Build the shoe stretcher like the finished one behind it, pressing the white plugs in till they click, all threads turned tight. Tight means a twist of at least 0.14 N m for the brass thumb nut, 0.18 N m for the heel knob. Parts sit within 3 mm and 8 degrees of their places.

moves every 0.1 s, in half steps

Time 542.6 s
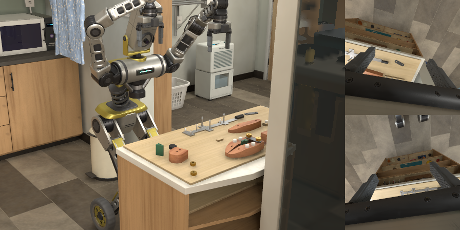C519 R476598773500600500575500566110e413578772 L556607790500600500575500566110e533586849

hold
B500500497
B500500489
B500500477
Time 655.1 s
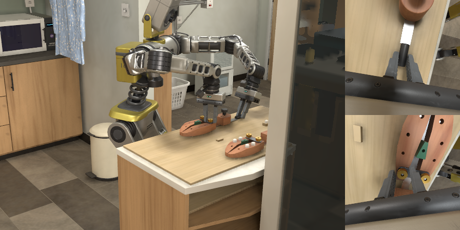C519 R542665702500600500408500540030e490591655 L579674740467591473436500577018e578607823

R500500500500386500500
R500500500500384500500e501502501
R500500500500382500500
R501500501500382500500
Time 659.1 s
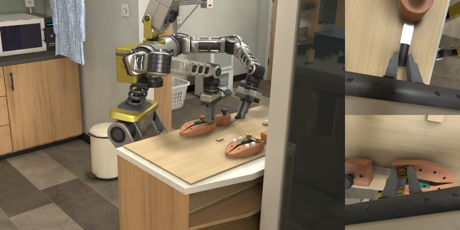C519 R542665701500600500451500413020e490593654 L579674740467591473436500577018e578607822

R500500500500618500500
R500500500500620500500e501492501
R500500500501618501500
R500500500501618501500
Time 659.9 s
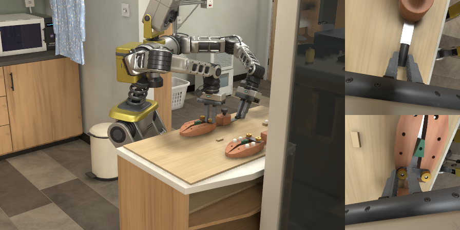C519 R542665702500600500414500551020e490590655 L579674740467591473436500577018e578607822

hold
hold
R501500499500502500525 L500500500500500500525
hold
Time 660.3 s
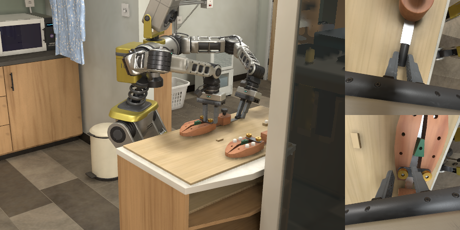C519 R542665701500600500415500552044e490590655 L579674740467591473436500577018e578607822

hold
hold
hold
hold
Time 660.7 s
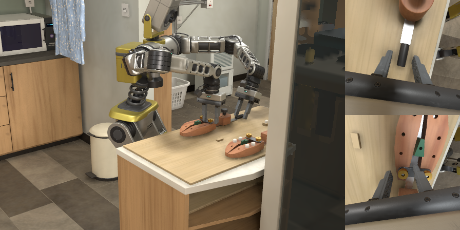C519 R542665701500600500415500552044e490590655 L579674740467591473436500577043e578607823

hold
hold
R497482500500490500500 L500478500
R494450500503476497500 L500440500
R490440496506452491500 L499406499503492500500
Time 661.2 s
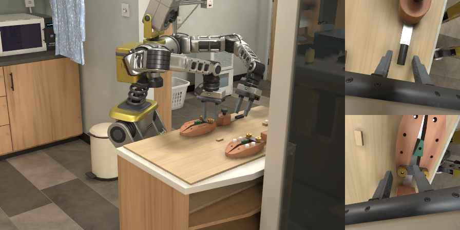C519 R541661701501600501411500545044e488589654 L579668740467591473436500577043e578604823

R483456494506424486500 L494390494509478503500e493434501
R482478493504408482500 L490410490520454508500e490432490
R482492493503404480500 L483452486531428514500e489444477
R479498493501402479500 L480484483535410515500e487452470
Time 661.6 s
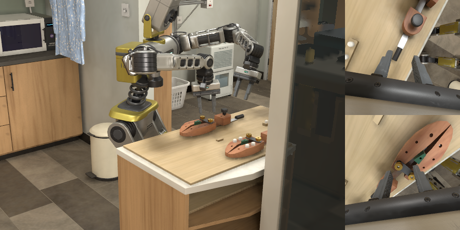C519 R538654700510599507401510493044e476591650 L577651739471592475419490558043e576591821

R479500493498402476500 L479498482535404512500
R479500493496404473500 L479500482534402511500
R480500492493404470500 L479502482533400510500
R482500493491406469500 L480502483531398508500
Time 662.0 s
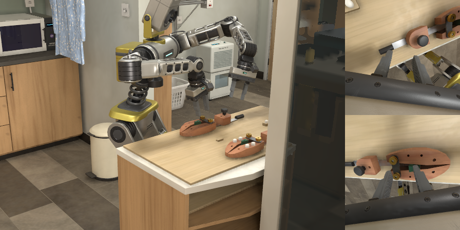C519 R534654699519597516433525430044e462598648 L572650735478596481404475487043e572581814

R479498493487406468500 L479500482528398508500e471454458
R479498493484406465500 L479500482527398507500e466454455
R480498492483408463500 L480500483524398504500e463456452
R482502493483412463500 L479500482523398503500
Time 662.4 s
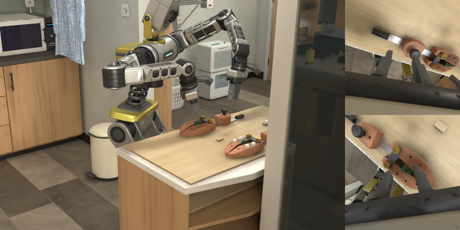C519 R529654697531592525509523403044e448604649 L567650731486598488450483415043e565572804

R480508494481418462500 L479500482521398501500
R483518494481432468500 L479502482518396498500
R487528496486450475500 L479500482517396497500
R493526499490468485500 L480502483516398496500e471490463
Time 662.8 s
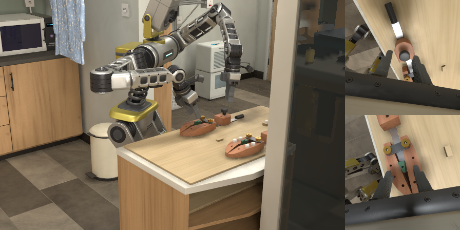C519 R525657696538587531559503419044e437608651 L563650727493600495524496403043e555564794

L482504485513402496500e491508475
L484512487508416494500e501518482
L487522490506436494500e498516479
L490522493503460497500e493508482
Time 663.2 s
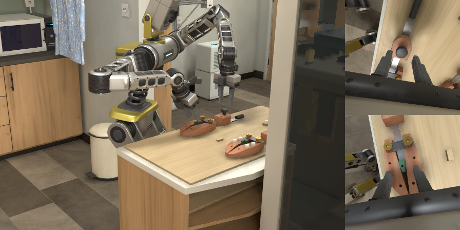C519 R525659696539587532563500423044e436609652 L559653724499600500575500434043e554567789

hold
R500502500 L500502500500496500500
hold
hold
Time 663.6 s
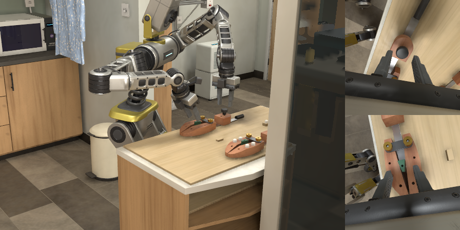C519 R525659696539587532563500423044e436609652 L559654724500600500580500440043e553567788

L500516500
L500532503500502500500
L500536503e514522494
L500530500e518526498
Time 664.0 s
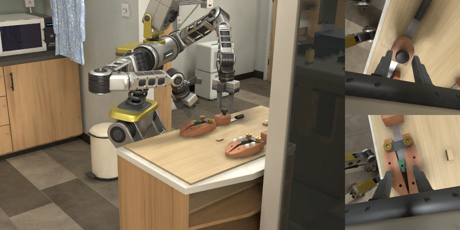C519 R525659695539587532563500423044e436609652 L559660724500600500580500440043e555570787

L500518500e514518500
L500506500
hold
hold
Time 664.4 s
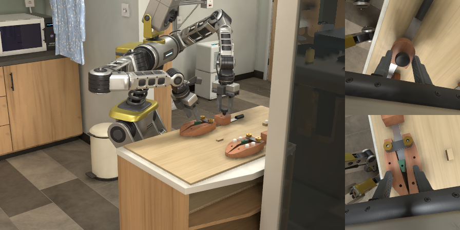C519 R525659696539587532563500423044e436609652 L559662724500600500580500440043e556572787

R500500500500500500540 L500500500500500500460
R500500500500500500540 L500500500500500500460
R500498500500500500540 L500500500500500500471
R500498500500500500526
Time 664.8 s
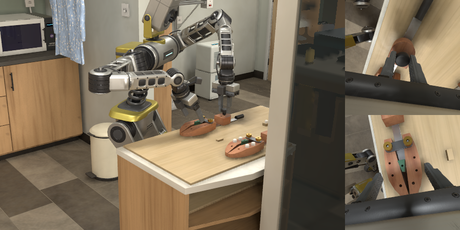C519 R525659696539587532563500423103e436609652 L559662724500600500580500440028e556572787

R500500500
hold
R500504500 L500500500500508500500
R500518500 L500500500500546500500
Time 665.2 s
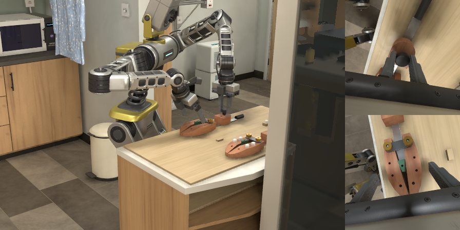C519 R525659696539587532563500423106e436609652 L559662724500600500578500438028e556572787

R500534500 L500500500500588500500
R500540500 L500500500500608500500
R500538500 L500500500500612500500
R500536500 L500500500500612500500
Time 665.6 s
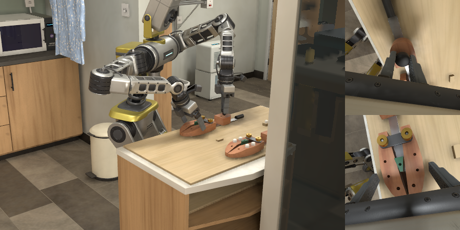C519 R525668696538587532563500423106e437609651 L559662724500600500507500400028e561577789

R500532500 L500500500500612500500
R500520500 L500500500500612500500
L500500500500612500500
L501500501500612500500
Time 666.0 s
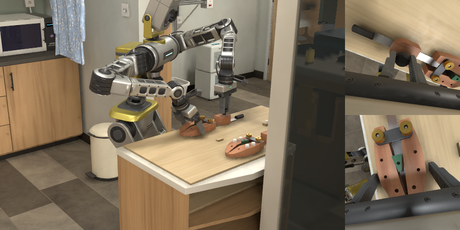C519 R525672696539587532563500423106e438609651 L559662724500600500431500428028e564582791

L501500501500614500500
L500500500500614500500e507514504
L500500500500612500500
L500500500500612500500
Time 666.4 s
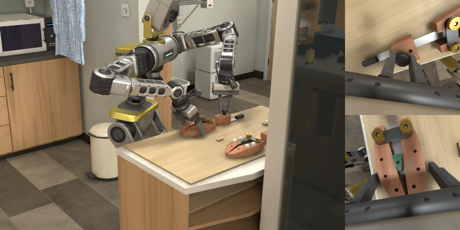C519 R525672696539587532563500423106e438609651 L559662724500600500400500503028e567586792

L500500500500612500500
L500500500500612500500
L500500500500612500500
L500500500500614500500
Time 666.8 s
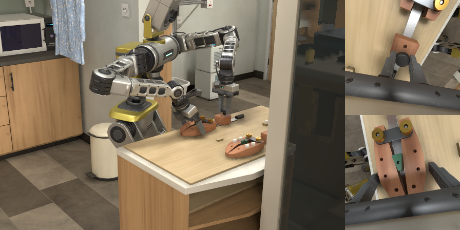C519 R525672696539587532563500423106e438609651 L559662724500600500428500569028e568591793

L500500500500614500500
L500500500500612500500e503508503
L500500500500612500500
L500500500500612500500
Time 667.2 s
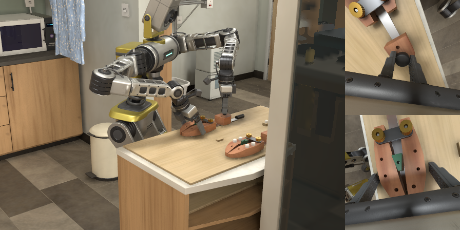C519 R525672696539587532563500423106e438609651 L559662724500600500513500599028e569593794

L501500499500612500500
L500500500500614500500
L500500500500614500500
L500500500500612500500
